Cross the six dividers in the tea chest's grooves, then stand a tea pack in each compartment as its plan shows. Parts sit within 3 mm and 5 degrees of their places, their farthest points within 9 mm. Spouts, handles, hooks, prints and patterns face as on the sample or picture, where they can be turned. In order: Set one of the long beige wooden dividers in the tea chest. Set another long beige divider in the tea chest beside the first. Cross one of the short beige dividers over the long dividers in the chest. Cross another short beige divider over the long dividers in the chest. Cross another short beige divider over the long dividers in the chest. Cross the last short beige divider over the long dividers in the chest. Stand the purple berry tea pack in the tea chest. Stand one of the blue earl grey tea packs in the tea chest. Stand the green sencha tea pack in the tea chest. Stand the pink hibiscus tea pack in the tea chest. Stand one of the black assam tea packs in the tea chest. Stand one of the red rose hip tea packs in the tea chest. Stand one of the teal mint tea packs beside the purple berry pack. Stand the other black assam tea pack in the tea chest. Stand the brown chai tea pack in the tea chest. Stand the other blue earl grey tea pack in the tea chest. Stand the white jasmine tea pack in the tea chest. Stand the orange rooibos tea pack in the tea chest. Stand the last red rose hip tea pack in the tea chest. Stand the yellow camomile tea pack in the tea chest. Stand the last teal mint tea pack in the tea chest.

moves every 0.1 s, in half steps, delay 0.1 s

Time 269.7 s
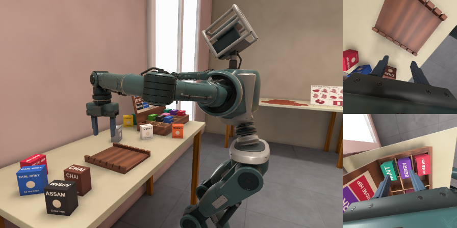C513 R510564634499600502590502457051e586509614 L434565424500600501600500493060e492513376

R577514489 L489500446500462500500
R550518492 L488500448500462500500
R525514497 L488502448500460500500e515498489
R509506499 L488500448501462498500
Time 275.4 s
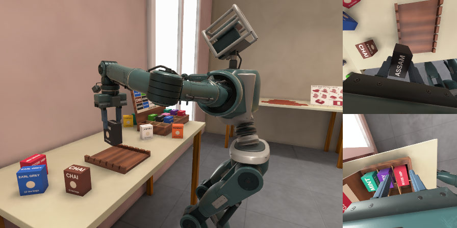C513 R525567632500600501590500457051e598512614 L445556431500600499576500565043e493510376

L537502604501530498500
L535500604503528499500
L535500604503528499500e459470557
L535500604500528500500e458466565
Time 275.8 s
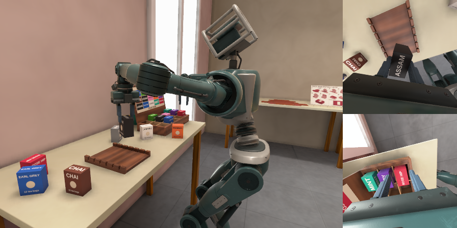C513 R525567632500600501590500457051e598511614 L453556454501600499588500547043e485505387

L535500604500528500500e457472572
L537500604501528498500e460476577
L537500604501528498500e464478583
L536498606502528501500e468480588
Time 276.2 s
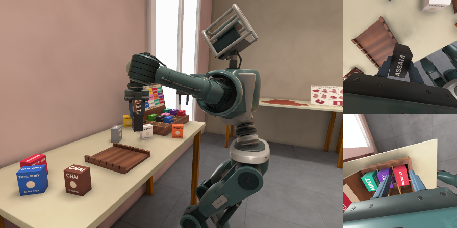C513 R525567632500600501590500457051e598511614 L461556476501600499596499527043e476499404

L535500604502528501500e474484591
L535500604503530499500
L536500602501528498500
L536500602500528500500
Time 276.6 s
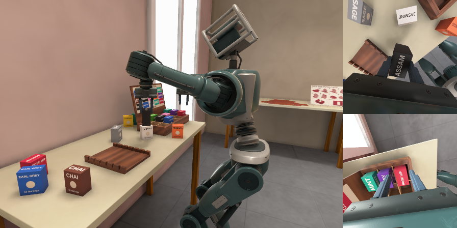C513 R525567632500600501590500457051e598511614 L469556498501600499600499506043e471496425

L535500604502528501500
L536500606502528501500
L535500604502528501500e512498603
L537500604500530500500e519500606
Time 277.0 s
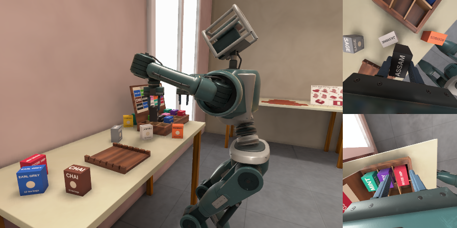C513 R525567632500600501590500457051e598511614 L477556521501600499599499485043e472496447

L537500604500528500500e525506602
L537504604502528501500e530512600
L534508596502526501500e535518593
L526512578502522501500e533518575
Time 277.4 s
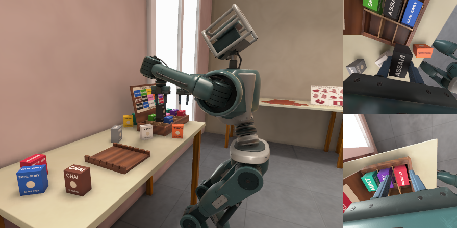C513 R525567632500600501590500457051e598511614 L485557543501600499593499464043e479499469

L519514557502518501500e527516553
L508514529e515508529
L503512510e503506510
L497508501
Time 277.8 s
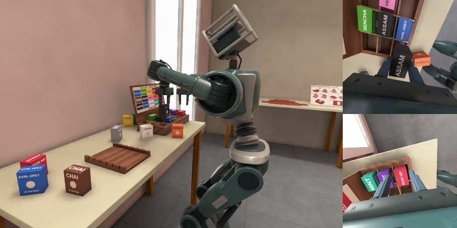C513 R525567632500600501590500457051e598511614 L488560551501600499590499457043e483501477

L498504499
hold
hold
L496528499
L492556499
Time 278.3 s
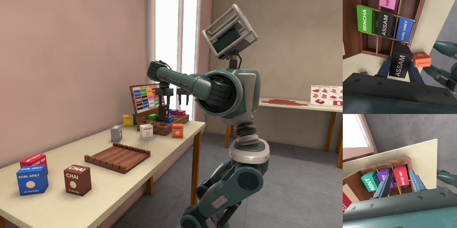C513 R525567632500600501590500457051e598511614 L487561551500600500590499457043e482502477

L492580499
L496588500501502503500
L500578500
L500554500500500500500
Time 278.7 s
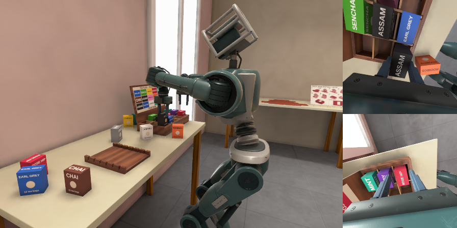C513 R525567632500600501590500457051e598511614 L486578550500600499590500456043e481511477

L500530500
L500512500
L500502500
hold
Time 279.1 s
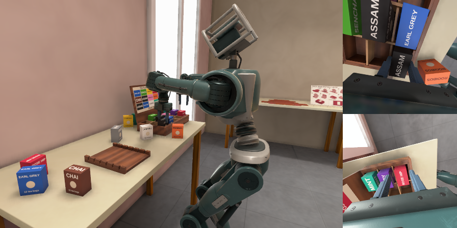C513 R525567632500600501590500457051e598511614 L486584550500600499590500457043e481513478

hold
L500502500
L500504500500500500508
hold
hold
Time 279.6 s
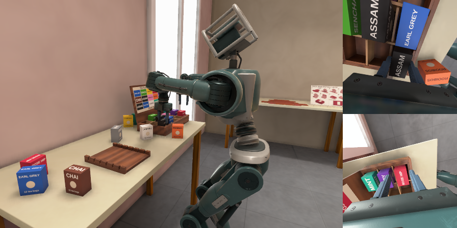C513 R525567632500600501590500457051e598511614 L486585550500600499590500457051e481514478

hold
L500494500
L500470500
L498446495500498500500
L488444470500490500500
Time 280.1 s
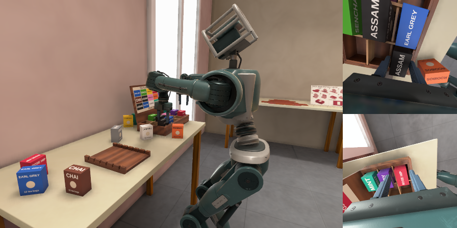C513 R525567632500600501590500457051e598511614 L486580550500600500590500457051e481511477

L476454439500480500509
L466472416500474500500
L462488404500470500500
L461498401500470500500e472480406
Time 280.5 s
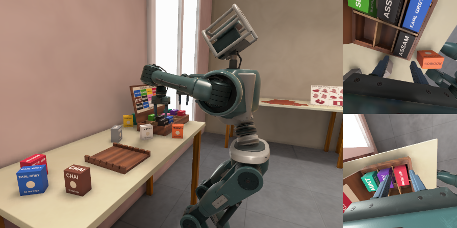C513 R525567632500600501590500457051e598511614 L481572536500600500596500471060e473505461

L459500401498470499500
L460498399498470499500
L461500401500470500500
L459500401500470500500
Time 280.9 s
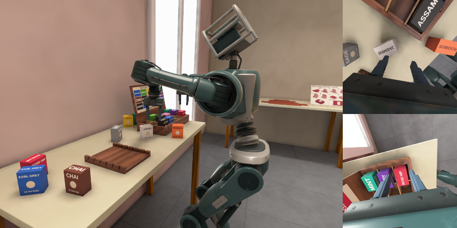C513 R525567632500600501590500457051e598512614 L472572515500600500600500493060e469502439

L459500401498470499500
L459500401498470499500
L461500401500470500500e514500407
L459500401500470500500e520500409
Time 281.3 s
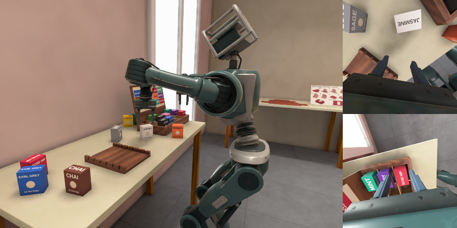C513 R525567632500600501590500457051e598511614 L463572494500600500599500516060e471502418

L461500401500470500500
L461500401500470500500
L459500401498470499500
L458500402498470499500
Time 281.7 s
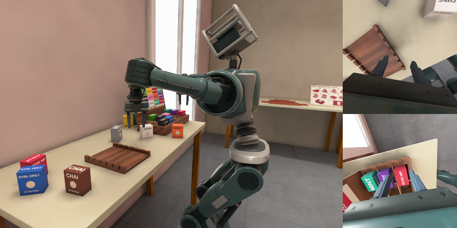C513 R525567632500600501590500457051e598511614 L455572472500600500593500538060e476505400

L458500402500470500500
L460500399500470500500e539512438
L461500401500470500500
L461500401500470500500
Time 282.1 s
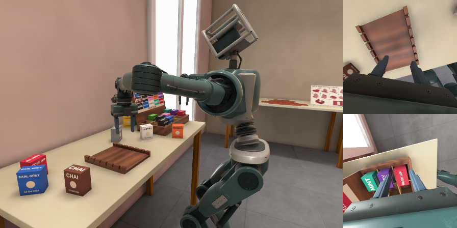C513 R525567632500600501590500457051e598511614 L446572451500600500582500557060e484508386

L461500401500470500500
L458500402500470500500
L459500401498470499500
L459500401498470499500
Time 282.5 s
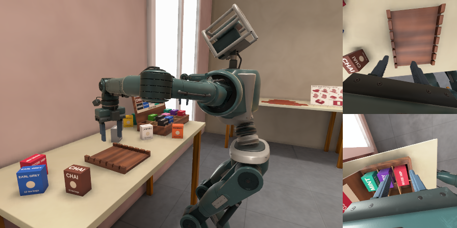C513 R525567632500600501590500457051e598511614 L437572430500600501567499574060e491513378

L461500401499470502500
L461502401499470502500
L460504403500470500500e509502493
L461506406500470500500e503496499
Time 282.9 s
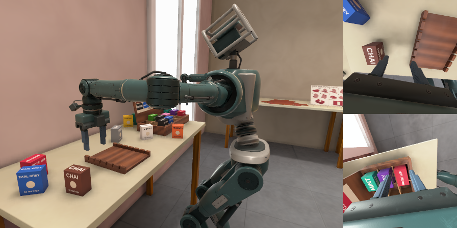C513 R525567632500600501590500457051e598511614 L428572409500600501548499588060e494514374

L463510413499472502500
L474520439499480502500
L486528465498488499500
L493522484
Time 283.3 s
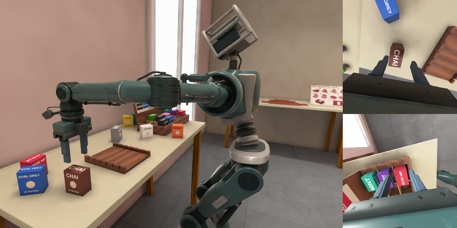C513 R525567632500600501590500457051e598512614 L422576393500600501532499595060e494515375

L497510497
hold
hold
L506508500
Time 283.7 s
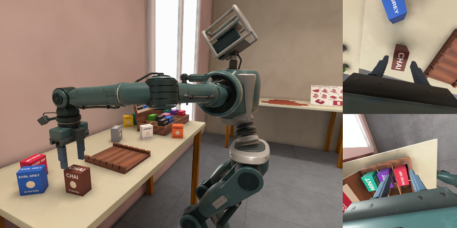C513 R525567632500600501590500457051e598512614 L421578392501600500531500595060e493515375

L513514499500498500500
L511520498
L507522498
L504526500
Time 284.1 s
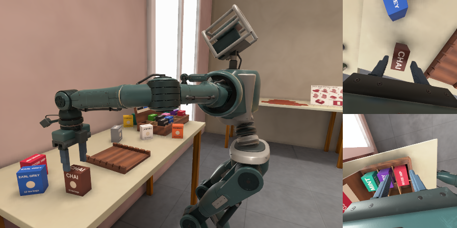C513 R525567632500600501590500457051e598512614 L423581391500600500530500595060e495516374

L503530499
L500530500499500502500
L498528499
L500516500
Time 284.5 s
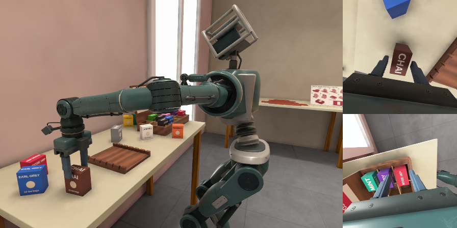C513 R525567632500600501590500457051e598512614 L423587391500600500530500595060e494518374

hold
hold
L500500500500500500482
hold
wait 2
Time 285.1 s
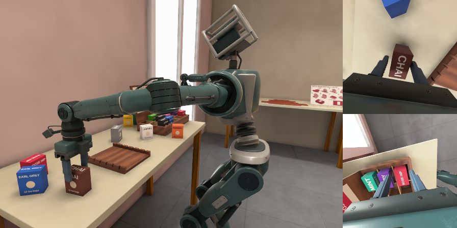C513 R525567632500600501590500457051e598512614 L423589391500600500530501595060e494518374

hold
hold
hold
hold
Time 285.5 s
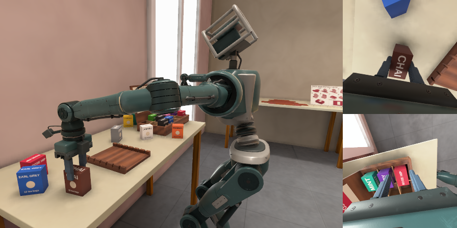C513 R525567632500600501590500457051e598512614 L423589391500600500530501595043e494518374

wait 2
L500472500500496500500
L501442503500492500500
L504416512500486500500
L508404523500480500500
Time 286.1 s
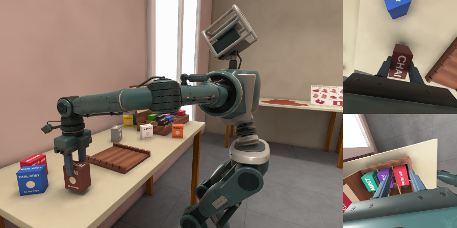C513 R525567632500600501590500457051e598512614 L424581392500600500526501597043e496516373

L513404544500476500500
L519418563501476498500
L523440584499476497500e489474513
L527458596499476497500e488474515
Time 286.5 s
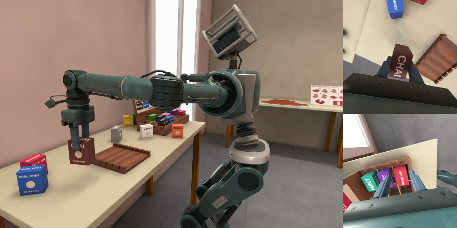C513 R525567632500600501590500457051e598511614 L427562402500600500509500600043e495512374

L531478604500476500500e482478519
L532490607500476500500
L531498608503476499500
L531500608503476499500
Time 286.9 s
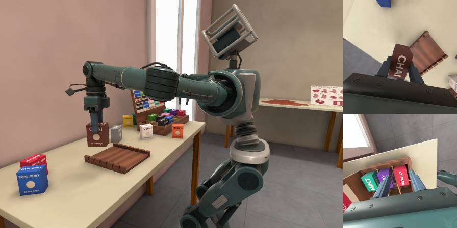C513 R525567632500600501590500457051e598511614 L433557425500600499491501600043e490508379

L530500610501476498500
L530500610500474500500e464472550
L529500608502474501500e467470554
L530500606502476501500
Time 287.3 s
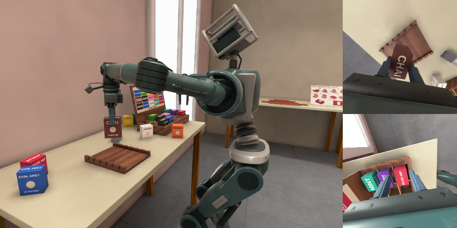C513 R525567632500600501590500457051e598511614 L440557448500600499473501596043e483502390

L530500606501476498500
L530500606501476498500
L529500608502476501500
L532500607502476501500e475476582
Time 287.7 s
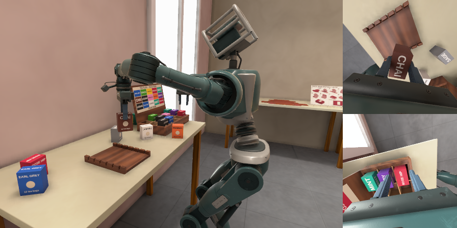C513 R525567632500600501590500457051e598511614 L447557471500600499457501590043e476498406

L530500606500476500500
L531498608500476500500
L530500606500476500500
L530500606502476501500
